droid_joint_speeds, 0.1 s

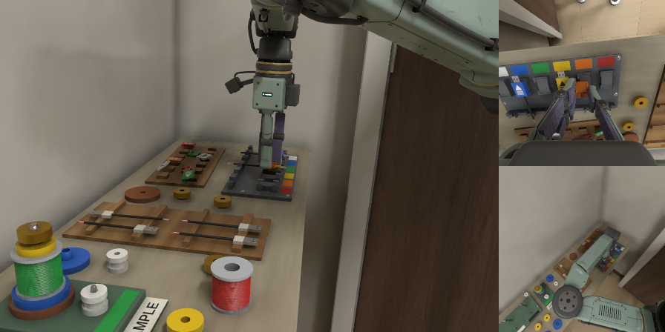R joints -46 107 88 125 75 81 -80, 599 -117 55, 0 0 -100, -4 100 0, 20. Torso joints 618. Base. Camera 420 617 276, 27 -91 -30, -96 -29 4

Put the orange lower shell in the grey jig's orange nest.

[-0.09, 0.02, 0.01, 0.11, 0.04, -0.07, -0.27, 0.88, 0.000, 0.000, 0.000, 0.00]
